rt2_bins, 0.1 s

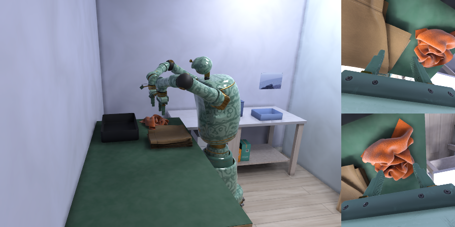R 493 -195 165, -1 0 -100, 0 -100 0, 66. L 455 39 170, -1 -13 -99, 17 -98 13, 61. Base. Camera 689 1661 677, -17 -94 -30, -98 18 1

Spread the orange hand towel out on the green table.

0 137 124 124 128 128 128 115 128 128 128 128 128 128 114 128 128 128
